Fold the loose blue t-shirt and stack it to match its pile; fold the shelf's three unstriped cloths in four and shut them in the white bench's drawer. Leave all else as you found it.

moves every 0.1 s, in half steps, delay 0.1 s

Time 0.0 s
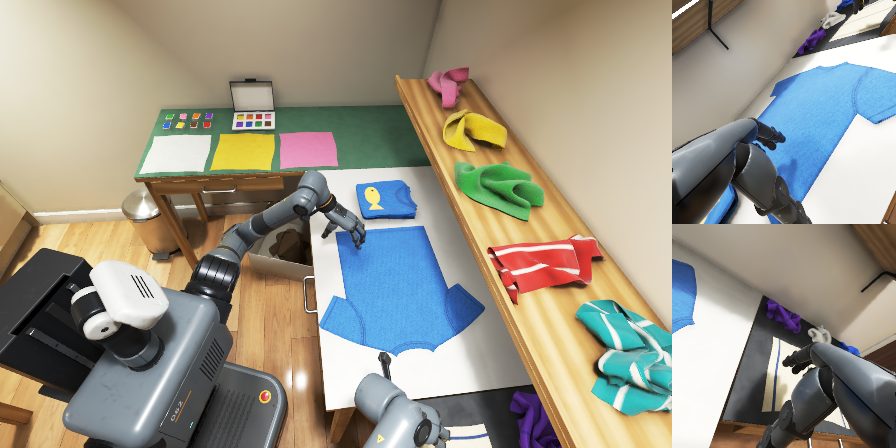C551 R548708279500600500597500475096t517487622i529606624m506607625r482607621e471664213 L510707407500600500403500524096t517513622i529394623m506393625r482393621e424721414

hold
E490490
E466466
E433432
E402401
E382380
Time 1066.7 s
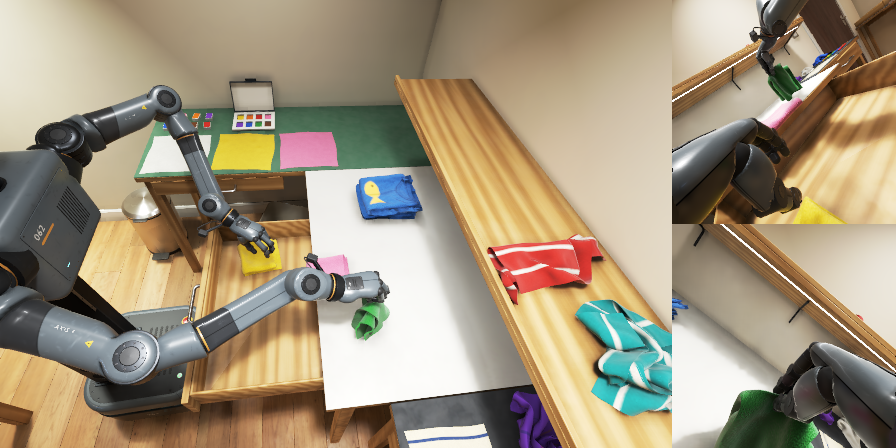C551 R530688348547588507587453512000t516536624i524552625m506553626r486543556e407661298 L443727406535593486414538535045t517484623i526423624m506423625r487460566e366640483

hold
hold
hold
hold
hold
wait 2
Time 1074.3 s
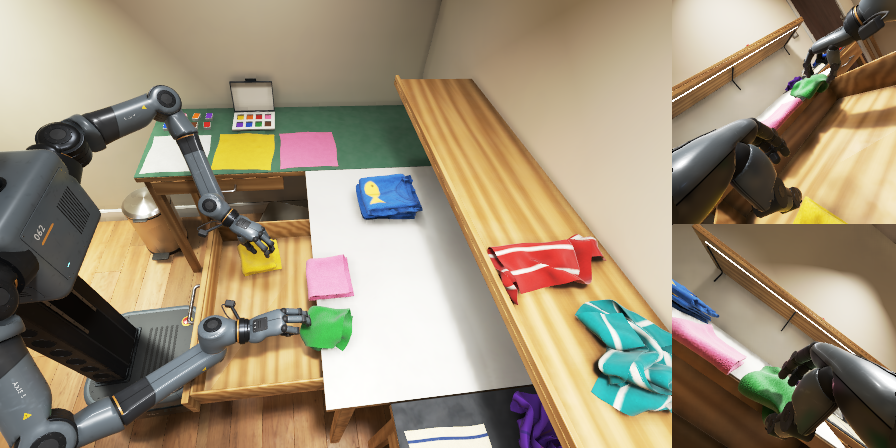C551 R478718339568572516571430510050t517513624i527580624m506581625r487540566e365689267 L443727406535593486414538535045t517484623i526423624m506423625r487460566e366640483

R492478485503492510500
R492474485505490511500e503456464
R492470483505490511500
R493468479505490511500
R493464477505490511500
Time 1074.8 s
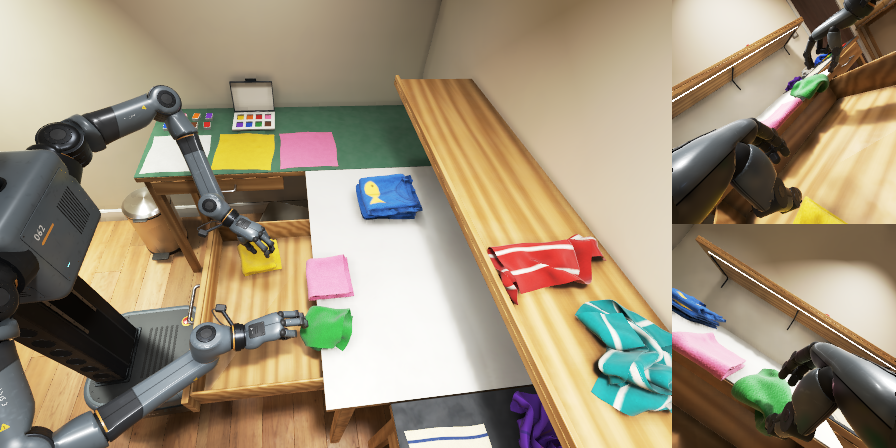C551 R475711335559577524577437514050t517513624i527580624m506581625r487540566e365677257 L443727406535593486414538535045t517484623i526423624m506423625r487460566e366640483

R493466479503492510500
R496478487501496506500
hold
hold
hold
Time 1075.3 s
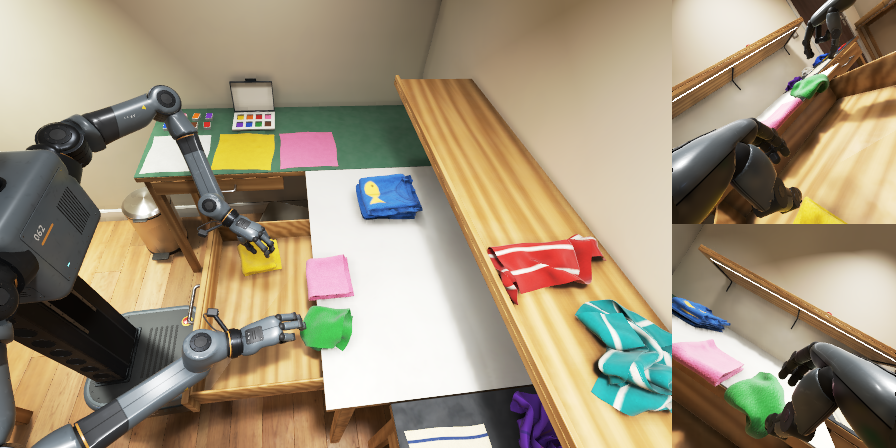C551 R474706332553580528580442516050t517513624i527580624m506581625r487540566e365670253 L443727406535593486414538535045t517484623i526423624m506423625r487460566e366640483

R498500498 L503494490498500500500t500503500i500497500m500497500
R497502495502498500500 L507488479496498497500
R497504495502496500500 L510486473494496497500m500498500
R497504493 L510486469495496495500
R497504495502498500500 L513484465495496495500e523502481
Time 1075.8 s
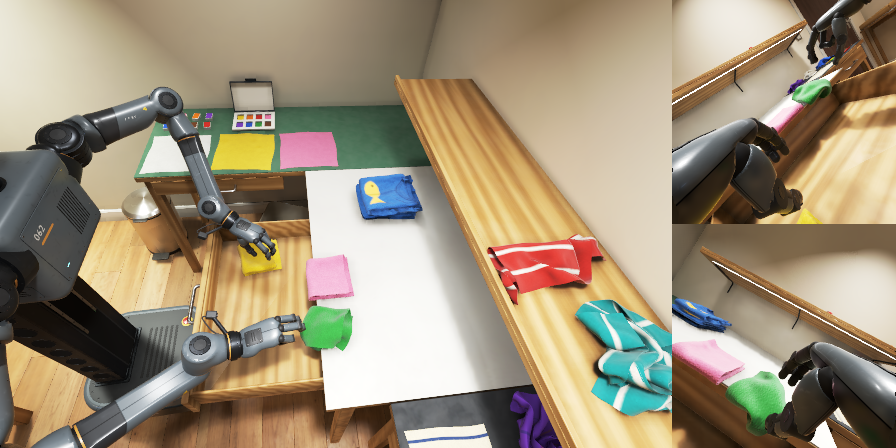C551 R474706331552580530579442517050t517513624i527580624m506581625r487540566e364670253 L445724400537591483414541531050t517487623i527420624m506420625r487460566e369641481

R497506495502496500500 L513484464495496495500
R497508493502496500500 L516484460493496495500
R497508493502496500500 L516486458493496495500
R495508495502496500500 L518486456493496493500
R495508495502496498500 L521488454493496493500e529516468
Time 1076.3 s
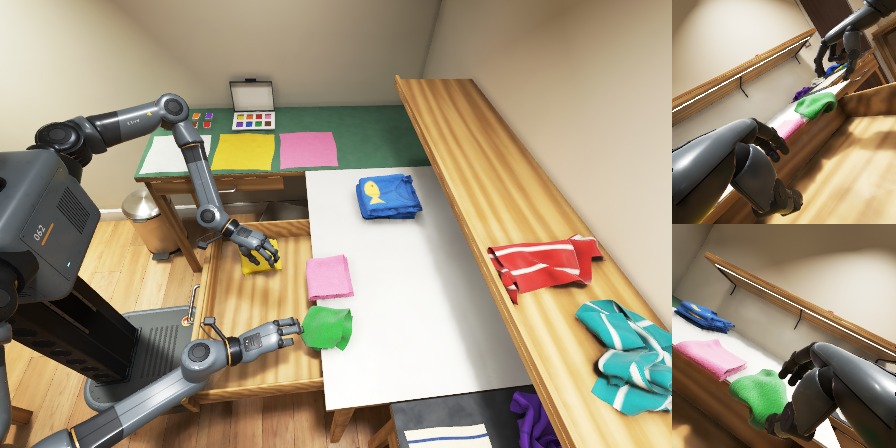C551 R472708329551579533579442519050t517513624i527580624m506581625r487540566e361672253 L450720389542588479415547525050t517487623i527420624m506420625r487460566e375644475

R497508495502496498500 L523490453491494493500e529516466
R497510495502496500500 L523492449491494493500e527524463
R496510497502496500500 L523498451493494493500e523528465
R496510499502496500500 L523500451491496491500e521532463
R496512499502494500500 L523500451492496489500e522532459
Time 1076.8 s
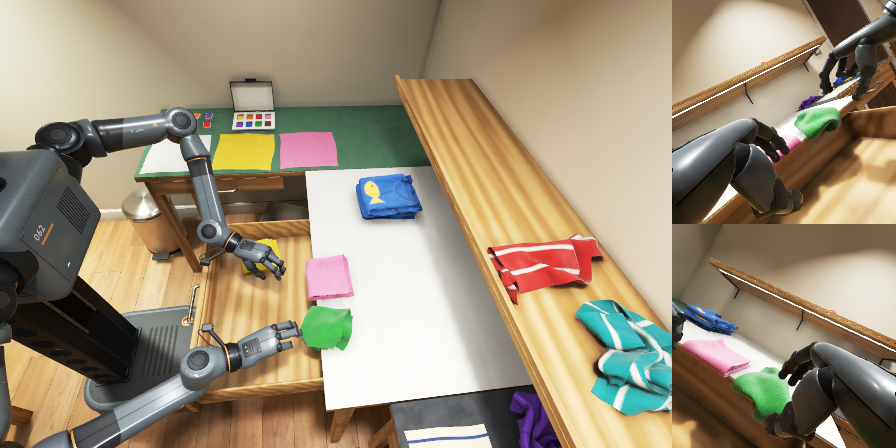C551 R471711329550579537578441521050t517513624i527580624m506581625r487540566e358676254 L457718375550583474418554517050t517487623i527420624m506420625r487460566e382650466

R496512497502494500500 L525500451492494489500e520532456
R496512497502496500500 L525500451492494489500e516534456
R496512499502496500500 L525502453493496489500e514532456
R496512499502496502500 L524502457493496491500e512528457
R498512500502496502500 L524502459493496491500e510526457
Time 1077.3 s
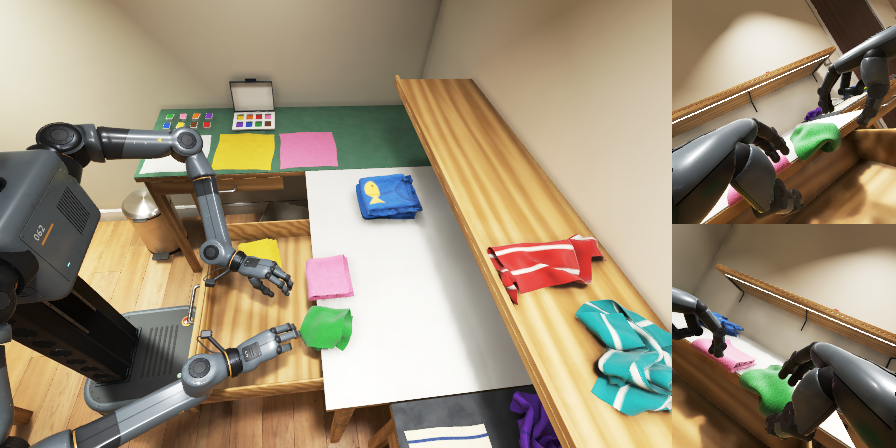C551 R470715328547578541578441523050t517513624i527580624m506581625r487540566e355680256 L464718362559576471423563509050t517487623i527420624m506420625r487460566e387659453

R498510500502496500500 L524502461493496491500e508524459
R498512500502498500500 L521504465495496491500e508522457
R498508500502498500500 L519502468495498491500
R498506500502498500500 L516502474497498493500
L508500487
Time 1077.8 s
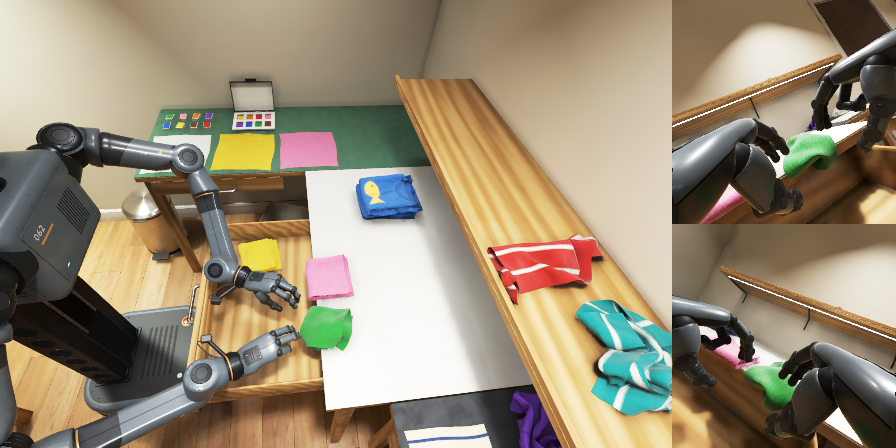C551 R470717328546578543577441524050t517513624i527580624m506581625r487540566e354684258 L470719353565570470428569504050t517487623i527420624m506420625r487460566e389665443

R500502500 L501500496
L500500500498500500500
hold
hold
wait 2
L506500499500500498500t500505500i500495500m500495500
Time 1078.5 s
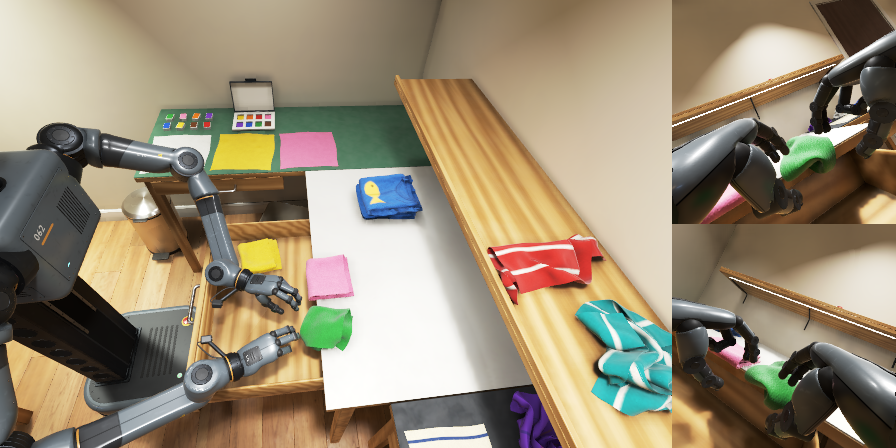C551 R470717328546578543577441524050t517513624i527580624m506581625r487540566e354684258 L471719352565569469428569503050t517487623i527420624m506420625r487460566e389665442

L512502498501498496500t500511500i501489500m500489500
L515504496501496496500t500512500i501489500m500488500
L517506494499496496500
L521504495499498494500
L521504495499498494500
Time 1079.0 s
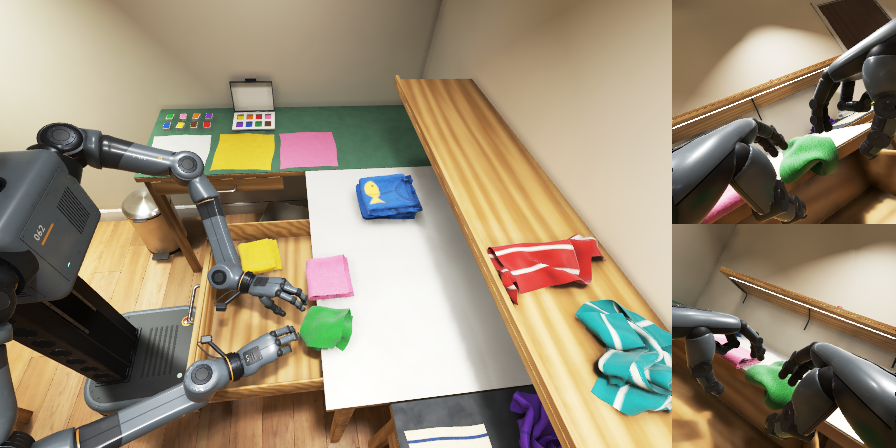C551 R470717328546578543577441524050t517513624i527580624m506581625r487540566e354684258 L475720351568567471430572501074t517499623i528409624m506408625r487460566e389668437

L523504495499496494500
L525504493499496496500
L527502494499496496500
L527500496499496496500e502502470
L527500496499496496500
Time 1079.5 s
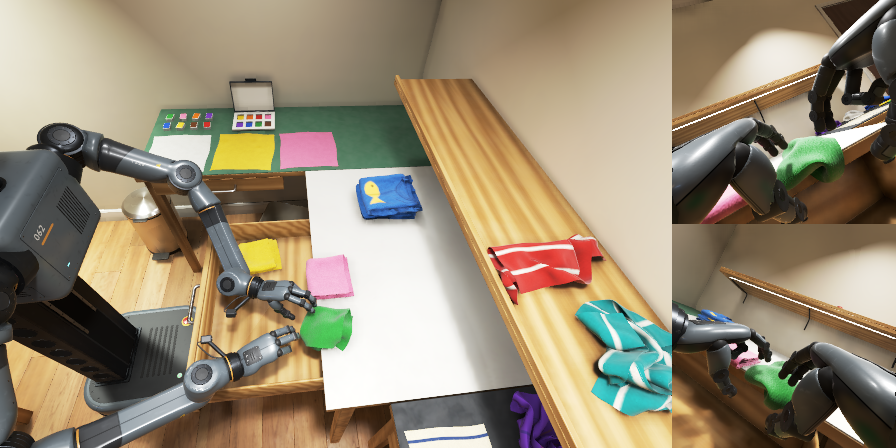C551 R470717328546578543577441524050t517513624i527580624m506581625r487540566e354684258 L482721350573563472434575498075t517499623i528408624m506407625r487460566e389670430

L527500498501496496500
L526502500500498498500
L526500502
L524500503
L524500503500498500500
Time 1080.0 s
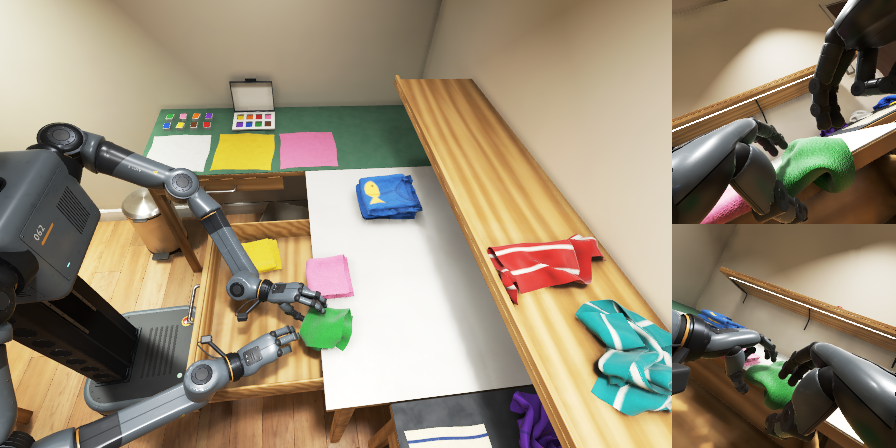C551 R470717328546578543577441524050t517513624i527580624m506581625r487540566e354684258 L489721350574561474436576496075t517499623i528408624m506407625r487460566e389671423

L522498503
L520498503
L518498503
L516498502
hold
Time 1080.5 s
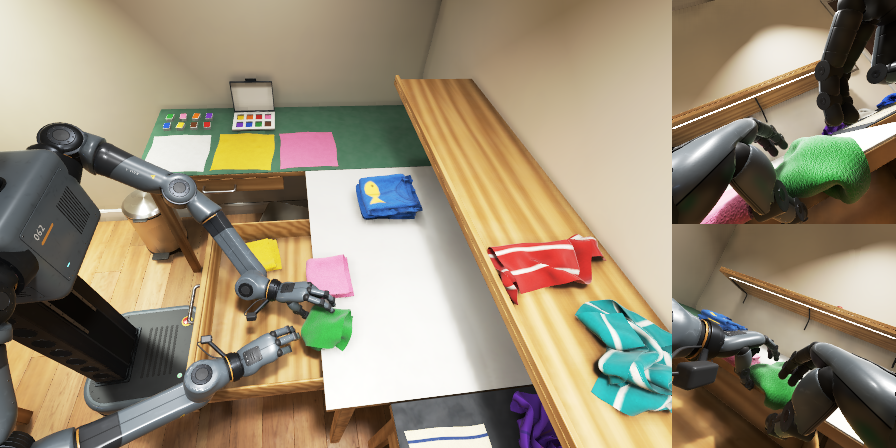C551 R470717328546578543577441524050t517513624i527580624m506581625r487540566e354684258 L495721351575561474436576496075t517499623i528408624m506407625r487460566e388672419

hold
hold
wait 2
L502500502
hold
hold
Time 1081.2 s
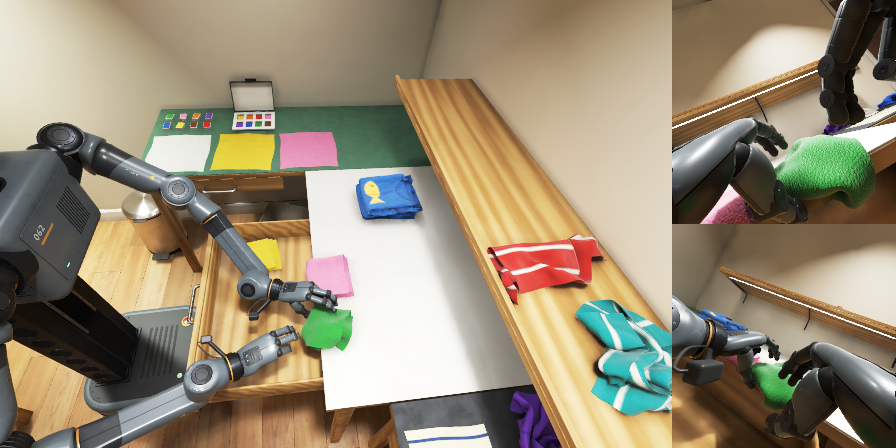C551 R470717328546578543577441524050t517513624i527580624m506581625r487540566e354684258 L496721351575561474436576496075t517500623i528408624m506407625r487460566e388672418

Lt500499501
L500500500
Lt500495500i500504500m500503500
L498498500i499507500m500505500
L496494499t500496500m500505500
L496490499t500495500i499506500m500505500
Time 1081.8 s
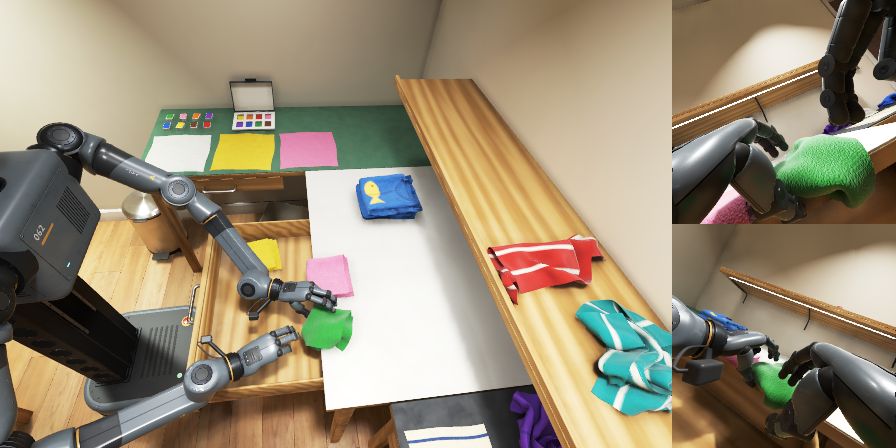C551 R470717328546578543577441524050t517513624i527580624m506581625r487540566e354684258 L496721351575561474436576496066t517495623i527414624m506412625r487460566e388671419

L496492499t500495500i499506500m500505500
L496494497t500495500i499506500m500505500
L498494500500502498500t500495500i499505500m500505500
L498494500t500495500i500505500m500505500
Li500505500m500505500
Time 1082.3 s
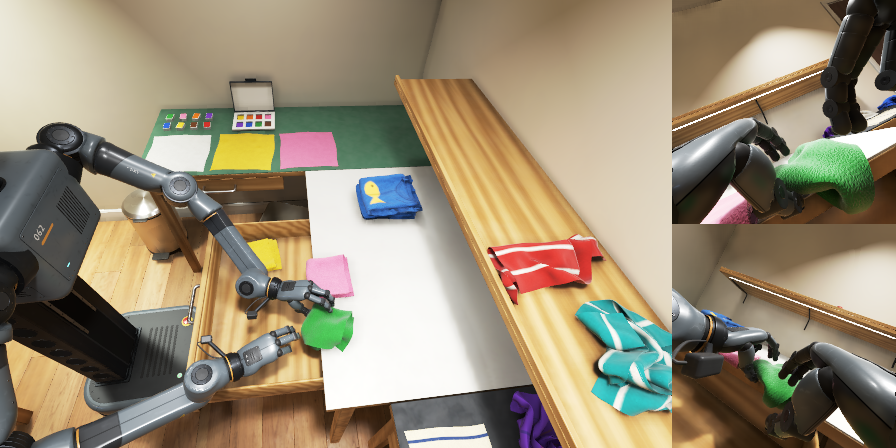C551 R470717328546578543577441524050t517513624i527580624m506581625r487540566e354684258 L495719350575561474436577497051t517489624i526422624m506419625r487460566e389670421

L500498500t500496500i500504500m500505500
L500496500t500496500i500504500m500505500
Lt500496500i500504500m500505500
L498498500t500496500i500504500m500505500
L498498500t500501500i500504500m500505500
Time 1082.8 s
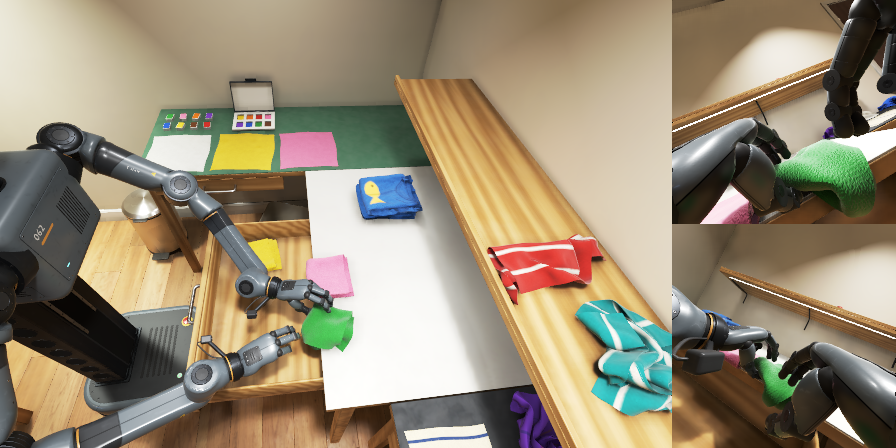C551 R470717328546578543577441524050t517513624i527580624m506581625r487540566e354684258 L495718350575561474436577497039t517484624i526429624m506427625r487460566e389670421

L500498502t500501500i500504500m500505500
Li500504500m500505500
L500498500i500504500m500505500
Li500504500m500505500
Li500504500m500505500
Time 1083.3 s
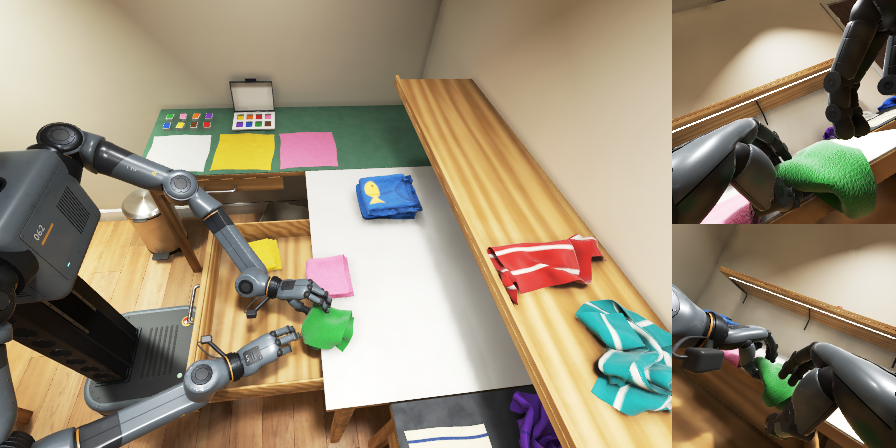C551 R470717328546578543577441524050t517513624i527580624m506581625r487540566e354684258 L495718350575561474436577497034t517485624i525435624m506434625r487460566e389670422

L498500502i500504500m500505500
L498502502i500504500m500505500
L498502500i500504500m500506500
L496502499i500504500m500506500
L496502499i500505500m500506500
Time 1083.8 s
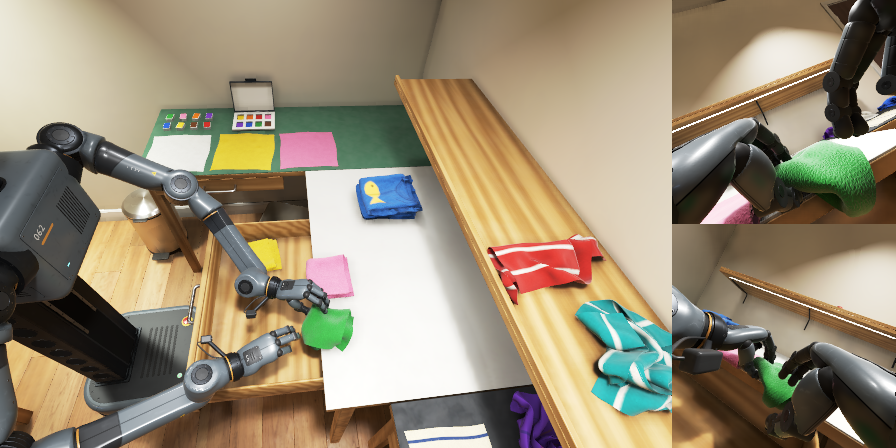C551 R470717328546578543577441524050t517513624i527580624m506581625r487540566e354684258 L494718350575561474436577497027t517485624i525440625m506442625r487460566e389670422

L498502502i500505500m500506499
L498502500i500505500m500506499
Li500505500m500506500
Li499506500m500505500
Li499506500m500505500
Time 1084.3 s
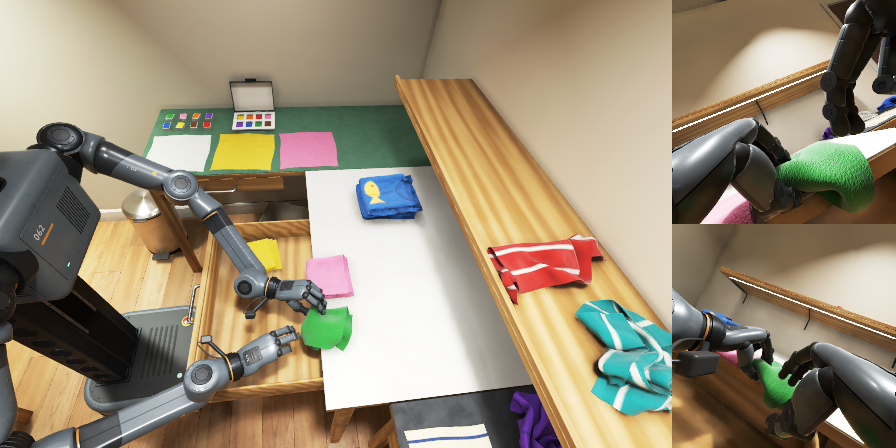C551 R470717328546578543577441524050t517513624i527580624m506581625r487540566e354684258 L494718350575561474436577497021t517486624i524447625m506450625r487460566e389670422

Lt500493500i500503499m500502499
Lt501478497i499508497m500508496r500500499
Lt503464491i499514493m500514491r500500497
Lt505457484i498521490m500519487
Lt505459484m500518488r500500497
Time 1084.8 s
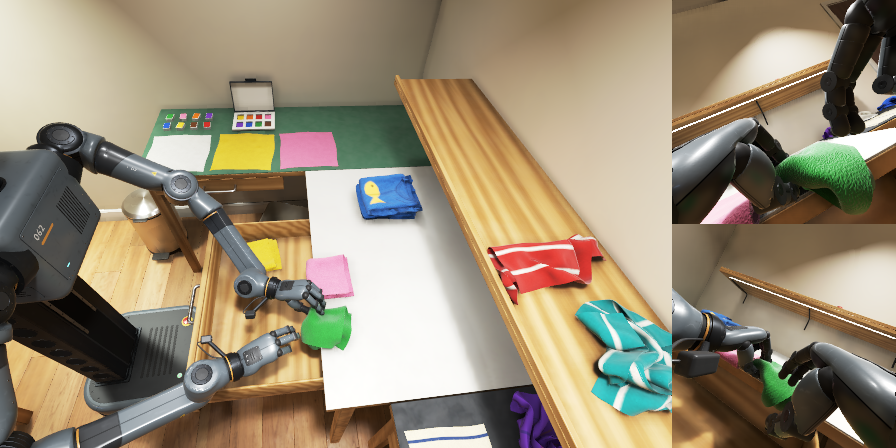C551 R470717328546578543577441524050t517513624i527580624m506581625r487540566e354684258 L494718350575561474436577497008t515477623i524452624m506453624r487460564e389670422

Lr500500497
Li498520490m500517489r500500497
Lt506460484r500500497
R498498498 L500498502500500502500t506459484r500500497
R495494493500498502500 L500494502499500506500
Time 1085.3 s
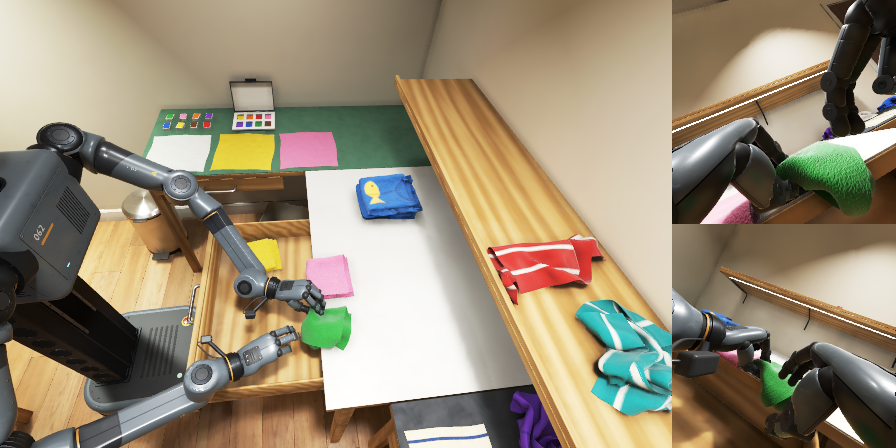C551 R470717328546578543577441524050t517513624i527580624m506581625r487540566e354684258 L494718350575561474436577496007t515477623i523453624m506453624r487460560e389670422

R492492489 L500488500499500508500t506458483r500499498e508484511
R490490488500500502500 L500486500499500510500
R490490488497500504500 L498484500499498510500r500499499
R490488486 L500480500500498512500r500499499
R488488484499500504500 L500480498500500512500r500499499
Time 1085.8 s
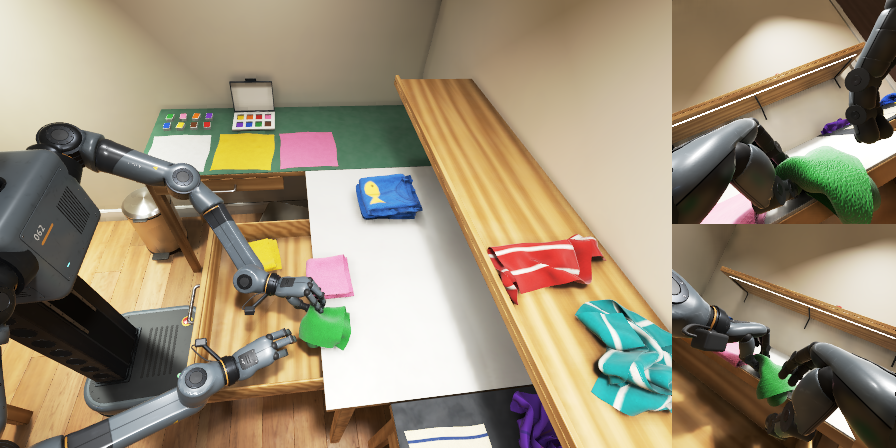C551 R467715325543579543578444526050t517513624i527580624m506581625r487540566e353678254 L494715350569568474429570495007t515477623i523453624m506453624r487459557e391666426

R486488482499500504500 L500476500498500512500r500499499
R486488482499500504500 L498474500498500514500r500499499
R484488484499500504500 L498472500500500516500
R484488482497498506500 L500470500499500518500
R484488482 L502466500499500522500t507457483e512458512
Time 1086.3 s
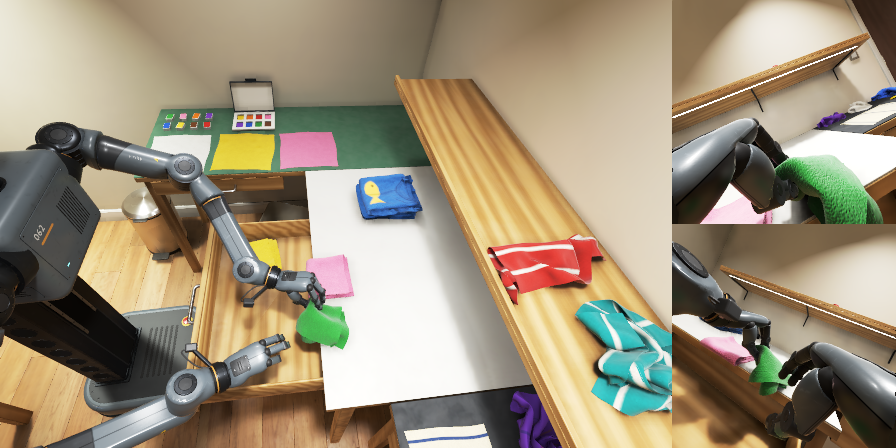C551 R463712320540582542581447526050t517513624i527580624m506581625r487540566e350670249 L493708350559576473420560494007t515477623i523453624m506453624r486457556e393660431

R483488479499498504500 L502462500498500526500
R481488479499498506500 L500458502498500528500
R481486479497498506500 L500456500500500530500
R481488479497496504500 L502454500500498530500
R482488481499496504500 L500456500498500530500
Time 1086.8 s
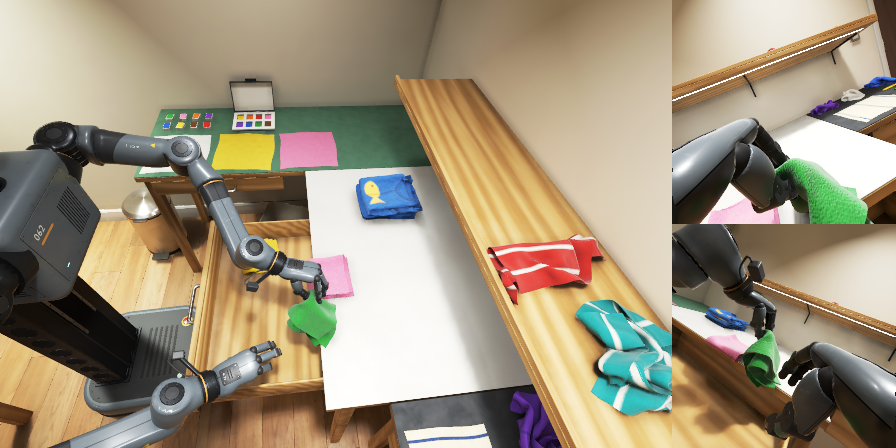C551 R458708314535584541582451529050t517513624i527580624m506581625r487540566e346661245 L493697350537588471407537494007t514477624i523454623m506454623r486457556e396646432

R482488481499498504500 L498458502498500530500e505440493
R484488486497496506500 L494458501500498526500e503440490
R482490487497494506500e501478496 L486458502501498522500e501450496
R484490488499494504500e488482496 L477460503499500522500e497458504
R486490488499494504500e492480497 L473462504499500522500
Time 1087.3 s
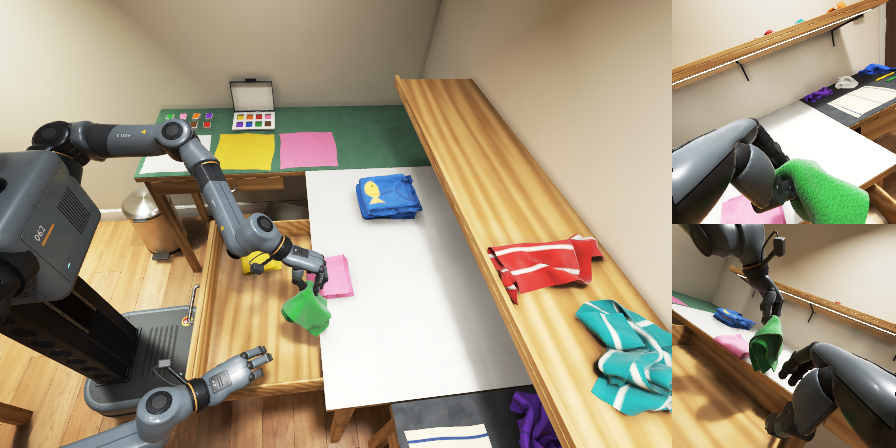C551 R453705309530586542583455533050t517513624i527580624m506581625r487540566e343655243 L489686350516594470401515493007t514478624i523455623m506454623r486457556e396632432

R487492494497494504500 L467472503499500518500
R492498497497494504500 L465484505500500516500
R498498500500494502500 L460498509500500512500
R500500500500494502500 L456506510499500508500
R500500500500494500500 L450510511499500506500
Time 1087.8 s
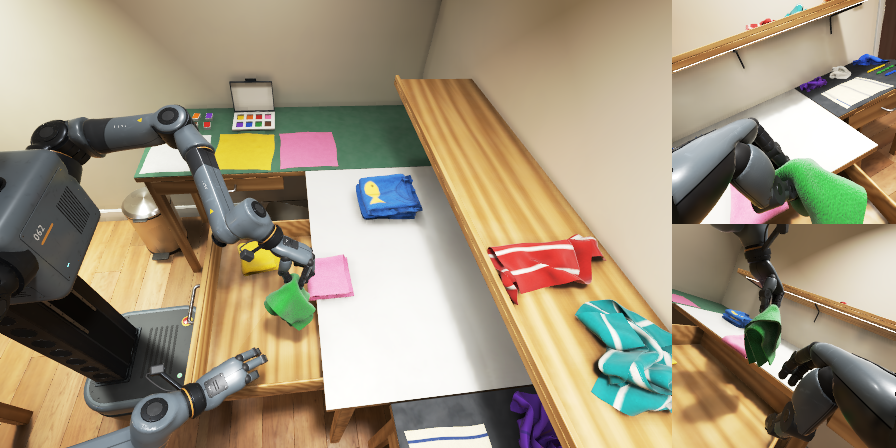C551 R451704308525587542582458538050t517513624i527580624m506581625r487540566e343652243 L478683352505595469400503493007t514478624i523455623m506454623r486457556e395627438

R500498500500496500500 L448514513e491492535
R500498500500496500500 L452518513499500504500
R500500500500496500500 L458518514
R500502500500496500500 L467522516501500504500
R500500500500496500500 L478522515
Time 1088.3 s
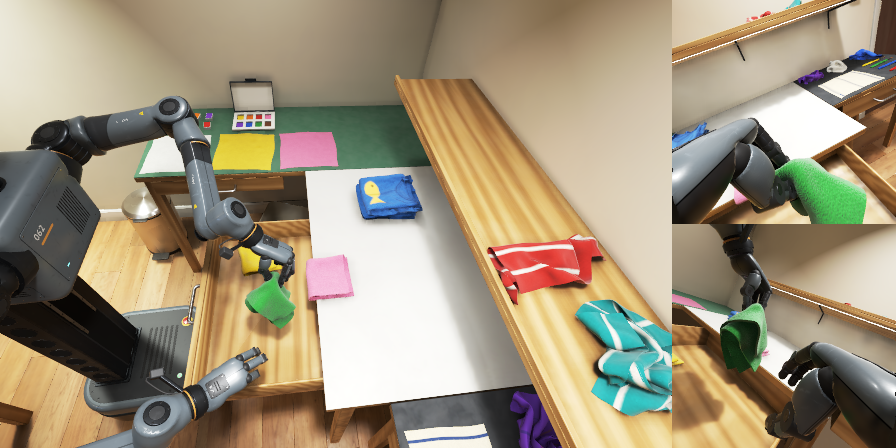C551 R451704308523587543580458542050t517513624i527580624m506581625r487540566e343652243 L466687356503595469400501493007t514478624i523455623m506454623r486457556e393627447

R500500500500496500500 L484522512
L488524512499500504500
R500500500500498500500 L490528511
R500498500500498500500 L493530509
R500498500500498500500 L493530509e499510504
